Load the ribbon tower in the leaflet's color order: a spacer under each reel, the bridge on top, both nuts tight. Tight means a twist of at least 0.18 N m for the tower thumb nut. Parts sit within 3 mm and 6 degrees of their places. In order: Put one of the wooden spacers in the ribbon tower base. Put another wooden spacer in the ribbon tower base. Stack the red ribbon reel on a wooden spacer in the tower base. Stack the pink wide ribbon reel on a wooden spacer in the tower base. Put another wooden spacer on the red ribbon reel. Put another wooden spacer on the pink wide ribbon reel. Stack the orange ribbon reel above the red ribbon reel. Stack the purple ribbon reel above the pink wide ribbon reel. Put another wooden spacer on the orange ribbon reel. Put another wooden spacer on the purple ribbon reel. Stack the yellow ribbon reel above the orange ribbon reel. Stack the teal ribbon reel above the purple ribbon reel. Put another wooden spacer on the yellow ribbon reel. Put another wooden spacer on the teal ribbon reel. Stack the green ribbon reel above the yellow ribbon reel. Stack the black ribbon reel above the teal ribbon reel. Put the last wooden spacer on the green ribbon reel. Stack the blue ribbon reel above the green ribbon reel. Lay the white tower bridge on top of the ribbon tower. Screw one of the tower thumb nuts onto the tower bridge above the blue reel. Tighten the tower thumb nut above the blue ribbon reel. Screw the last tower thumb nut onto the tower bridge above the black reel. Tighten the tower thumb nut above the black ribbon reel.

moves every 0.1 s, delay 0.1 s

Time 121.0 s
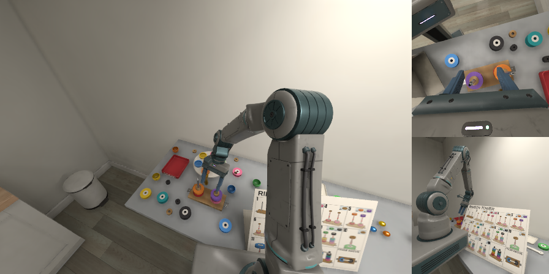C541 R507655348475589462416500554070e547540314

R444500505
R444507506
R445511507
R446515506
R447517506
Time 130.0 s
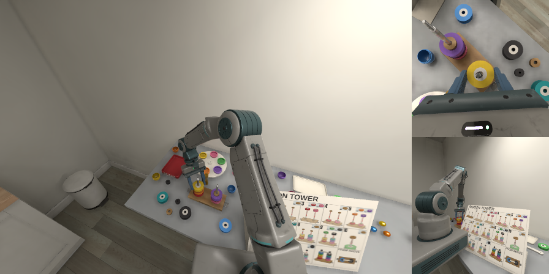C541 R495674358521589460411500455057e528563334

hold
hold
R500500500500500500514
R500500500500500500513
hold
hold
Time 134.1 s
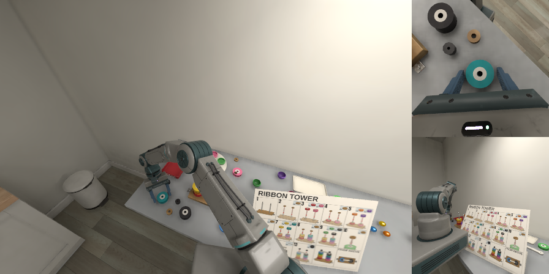C541 R448692352522589460412500452067e496592334

R501500500500500500460
R501500500500500500490
R500500500500500500490
R500500500500500500490
R500494500
R501485500
R504472500
R509462499500501500500
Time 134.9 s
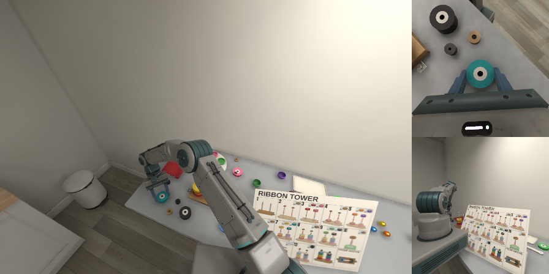C541 R448690352522589460412500452056e496590334

R518456498
R528455498499502500500
R536457497499503500500
R542461497500504500500
R546466496500504500500e538460491
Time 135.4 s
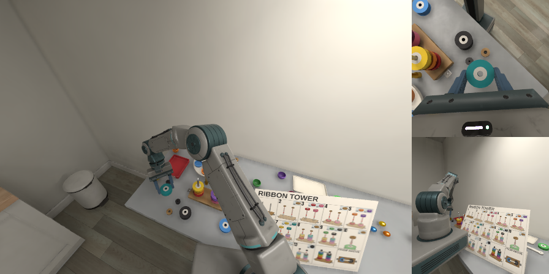C541 R458670351520589460411500454056e507571331

R548470496499504500500e539464489
R551474496499504500500e537468487
R552478496500504499500e535470485
R553481496500504499500e533473484
R554484496499504500500
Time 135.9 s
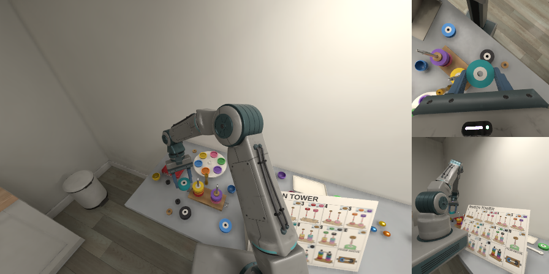C541 R482655349517589459408500461056e526552325

R555488497499505500500
R556492498500505500500
R551498499500504499500
R543504500
R530507502500502500500
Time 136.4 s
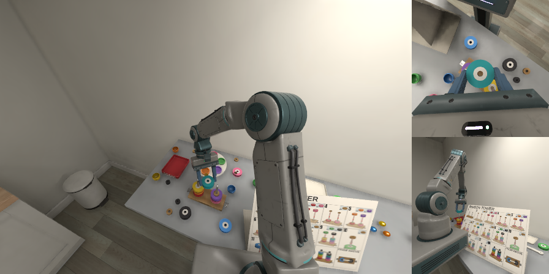C541 R510650348514589457405499468056e541542317

R517507503500501500500
R507505502
hold
hold
hold
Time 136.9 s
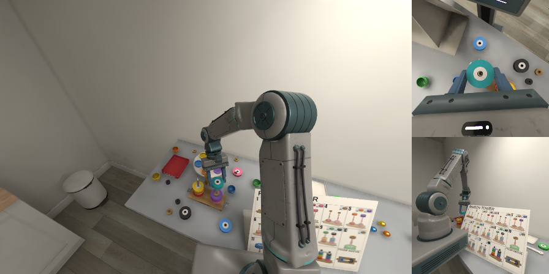C541 R518653349514589457405500470056e544542317

hold
R500502500
R500504500
R500506500
R500506501
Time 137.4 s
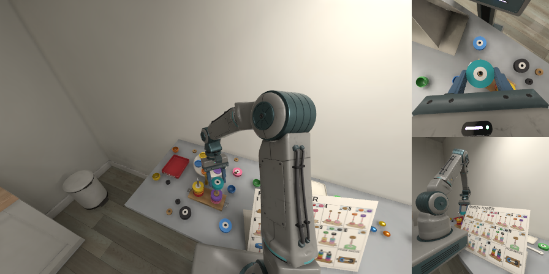C541 R518653349514589457405500470056e544542317

R501505500
R501505500
R500505500
R500505500
R500505500
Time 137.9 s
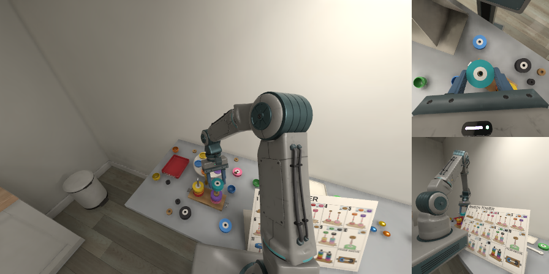C541 R518656349514589457405500470056e544544319

R500505500
R500505500
R500504500
R500504500
R500503500
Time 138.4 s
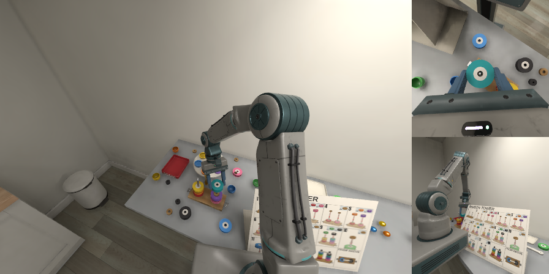C541 R518659349514589457405500470056e544545320

hold
hold
hold
R500509500
R500518500
R501525500
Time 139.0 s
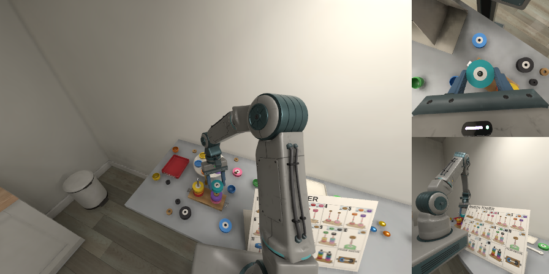C541 R518660349514589457405500470056e543546321

R501526500
R500522499
R500515500
R500507500
hold
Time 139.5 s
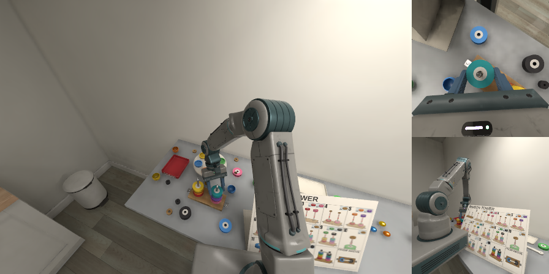C541 R519672349514589457405500470056e542552327

hold
R500500500500500500514
R500500500500500500512
hold
hold
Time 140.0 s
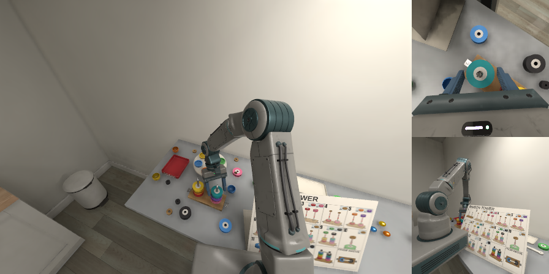C541 R519672349514589457405500470068e542552328

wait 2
R500495500
R500486500
R498474500
R496463500
R490460499
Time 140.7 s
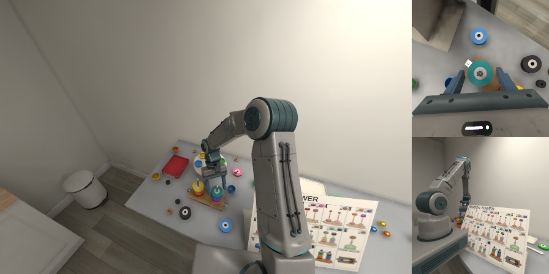C541 R518667349514589457405500470068e542549325

R482462497
R472472494
R463483491
R457496489
R453507487
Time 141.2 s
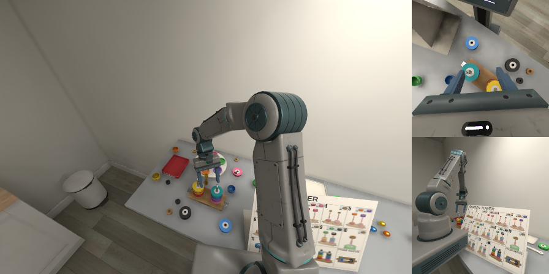C541 R507651347514589457405500470068e539542317

R452516487500499500500e478515513
R453522487
R455526488
R457529488
R458532488
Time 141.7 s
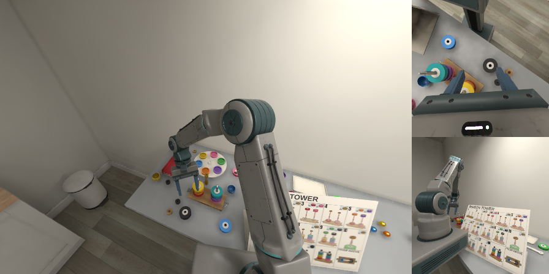C541 R484659340514589457405500469068e527550322

R460534489500499500500
R464534490
R468534491
R476529493
R485522496
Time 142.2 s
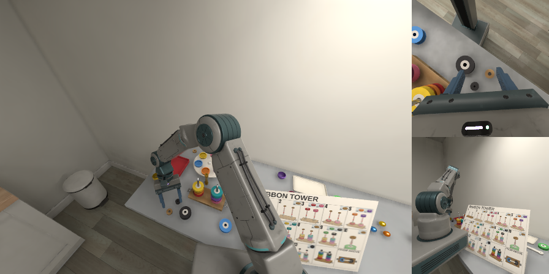C541 R464676335515589457405501468068e512564328

R493512498
R498505499
R499501500
hold
hold
R500508500500500501474
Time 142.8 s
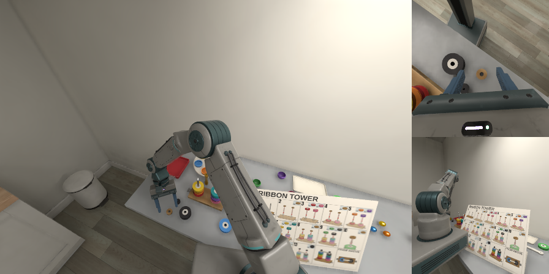C541 R460682334515589457405500468068e507569330

R499517500
R499523500
R499521500
R500517499
R500511499
